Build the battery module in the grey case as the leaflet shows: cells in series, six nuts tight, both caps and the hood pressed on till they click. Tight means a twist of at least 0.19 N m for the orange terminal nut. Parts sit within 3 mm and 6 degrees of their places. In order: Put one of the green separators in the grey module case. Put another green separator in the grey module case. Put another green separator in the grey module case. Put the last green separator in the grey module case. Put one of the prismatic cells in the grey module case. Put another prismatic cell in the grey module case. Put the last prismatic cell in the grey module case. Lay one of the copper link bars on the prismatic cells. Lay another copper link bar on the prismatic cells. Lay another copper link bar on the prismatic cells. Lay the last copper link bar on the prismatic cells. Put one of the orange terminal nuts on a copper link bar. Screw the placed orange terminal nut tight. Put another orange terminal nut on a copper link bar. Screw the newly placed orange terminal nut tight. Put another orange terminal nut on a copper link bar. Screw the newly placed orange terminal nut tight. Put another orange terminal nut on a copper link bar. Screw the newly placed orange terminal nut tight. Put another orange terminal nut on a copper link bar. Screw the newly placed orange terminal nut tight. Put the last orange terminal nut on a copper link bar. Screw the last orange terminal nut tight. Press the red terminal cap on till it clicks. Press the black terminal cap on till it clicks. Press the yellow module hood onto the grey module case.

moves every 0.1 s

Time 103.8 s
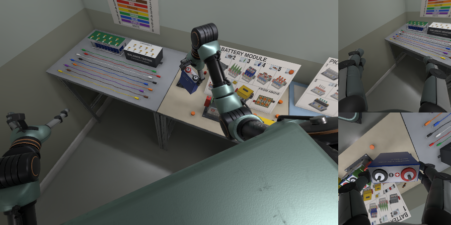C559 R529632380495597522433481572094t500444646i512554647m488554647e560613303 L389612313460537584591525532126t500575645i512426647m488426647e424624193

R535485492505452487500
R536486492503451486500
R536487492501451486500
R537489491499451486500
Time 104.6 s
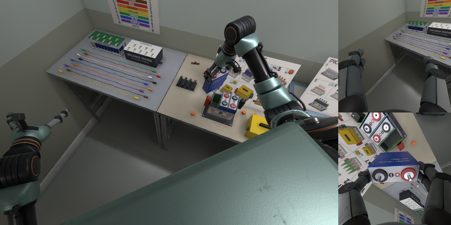C559 R558627375500599514417508445094t500444646i512554647m488554647e592601302 L388612313460537584591525532126t500575645i512426647m488426647e424624193

R525513494490460496500
R518518495491467498500
R511519496494475499500
R505516497497483499500
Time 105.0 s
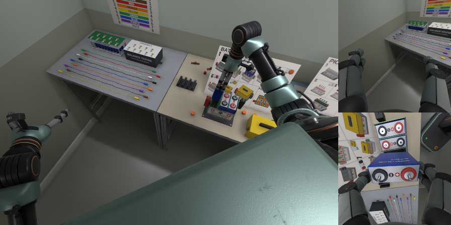C559 R567635373500600501454501411094t500444646i512554647m488554647e594600301 L388612313460537584591525532126t500575645i512426647m488426647e424624193

R501507497499491500500
R499499498
hold
hold
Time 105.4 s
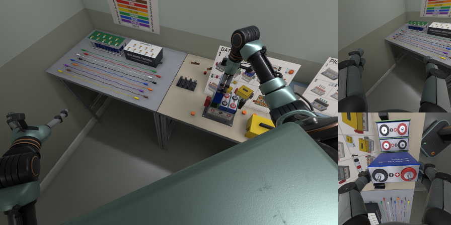C559 R568639373500600500461499408094t500444646i512554647m488554647e594601300 L388612313460537584591525532126t500575645i512426647m488426647e424624193

hold
hold
hold
R498494497
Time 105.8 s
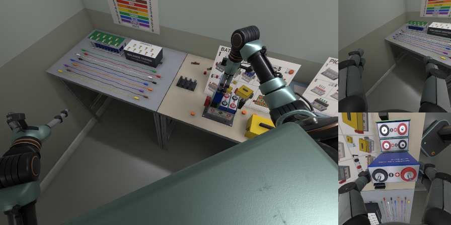C559 R567639373500600500461500408094t500444646i512554647m488554647e594601300 L388612313460537584591525532126t500575645i512426647m488426647e424624193

R498494496
hold
hold
hold
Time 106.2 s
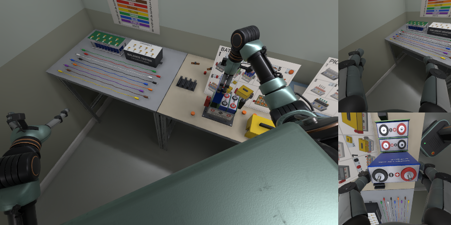C559 R567638373500600500461500408094t500444646i512554647m488554647e594601300 L388612313460537584591525532126t500575645i512426647m488426647e424624193

R499497497
R499498496
R499498496
R500498497
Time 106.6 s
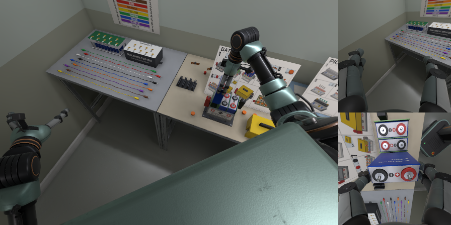C559 R567639372500600500461500408094t500444646i512554647m488554647e594601300 L388612313460537584591525532126t500575645i512426647m488426647e424624193

R500499498
R500500498
R499501498
R499501498
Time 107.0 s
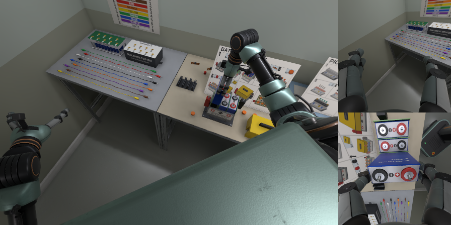C559 R567641372500600500461499408094t500444646i512554647m488554647e594601299 L388612313460537584591525532126t500575645i512426647m488426647e424624193

hold
hold
hold
R499501497
R499508497
